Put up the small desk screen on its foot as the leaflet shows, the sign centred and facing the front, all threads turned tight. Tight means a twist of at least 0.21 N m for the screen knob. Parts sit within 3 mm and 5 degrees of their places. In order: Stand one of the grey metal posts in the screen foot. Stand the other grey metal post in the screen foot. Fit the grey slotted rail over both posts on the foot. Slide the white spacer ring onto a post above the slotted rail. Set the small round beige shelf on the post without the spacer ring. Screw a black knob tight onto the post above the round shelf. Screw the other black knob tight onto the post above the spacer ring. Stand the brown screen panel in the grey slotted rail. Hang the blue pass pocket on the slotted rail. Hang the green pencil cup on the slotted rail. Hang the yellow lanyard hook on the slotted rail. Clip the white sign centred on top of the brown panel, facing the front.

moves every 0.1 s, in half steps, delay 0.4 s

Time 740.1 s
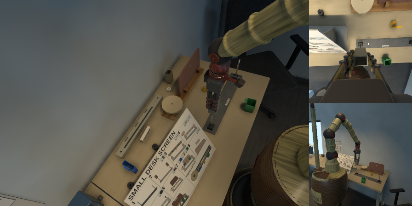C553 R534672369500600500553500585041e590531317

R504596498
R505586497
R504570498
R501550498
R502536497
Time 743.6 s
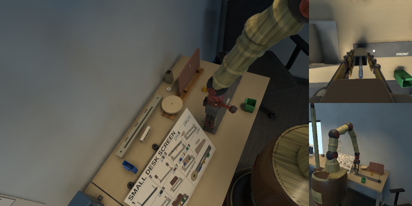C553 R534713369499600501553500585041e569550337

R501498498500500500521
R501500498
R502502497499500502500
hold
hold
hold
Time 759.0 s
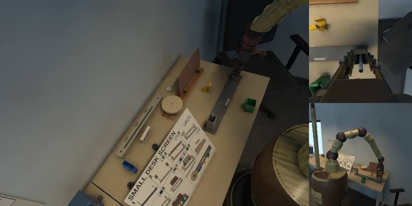C553 R584713450489599508553499585041e601565376

hold
hold
hold
hold
R500472497
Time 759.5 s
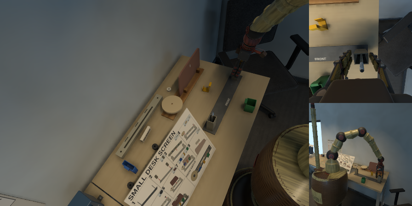C553 R584713449488599508553500585062e601565376

R500444497
R500406500
R498386496500502500500
R486372486499506502500
R467376471497514500500
R436404449494526501500
R410442430493536499500
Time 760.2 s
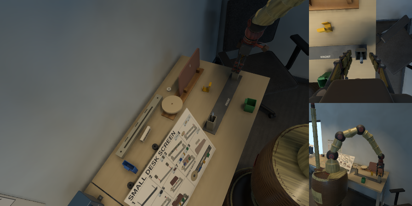C553 R583704449488599508553499585062e602559371

R395486416490542500500
R391510415492544501500
R391526415492544501500
R391528415492544501500
R387528420493544502500
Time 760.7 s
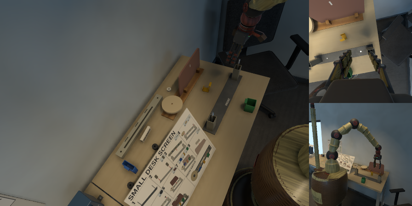C553 R569678438490599508569501572062e598545355

R383528425494542501500
R381528431494542501500
R377528435494540501500
R375526441494540501500
R372526446494538501500
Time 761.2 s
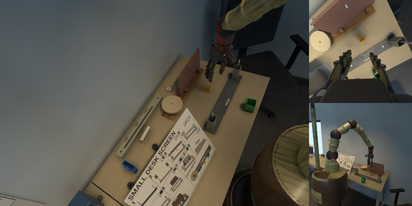C553 R545684420493600505589504544062e586544348

R369524452496538502500
R367524458496536502500
R366522462496536502500
R365524467497534500500
R367522468497534500500
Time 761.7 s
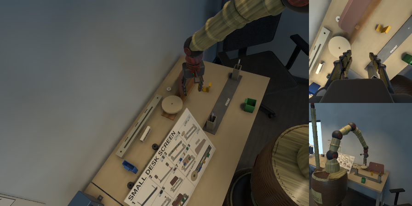C553 R514691405496600503599504511062e568550346

R367524468497534500500
R367522468499534502500
R368522469499534502500
R377522471499532502500
R390524474497528500500
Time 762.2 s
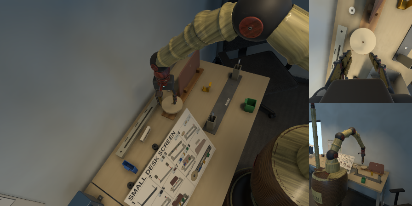C553 R481698396499600502598502480062e548562346

R421536480499520502500
R450544488500514503500
R479540494
R493524499
R502510501
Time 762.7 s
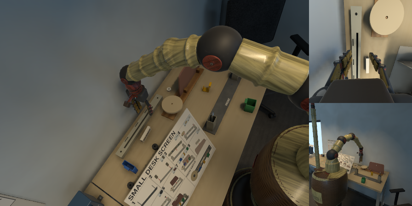C553 R446704387501600500588499452062e528580344

R504502501499500502500
hold
R502498501
hold
hold
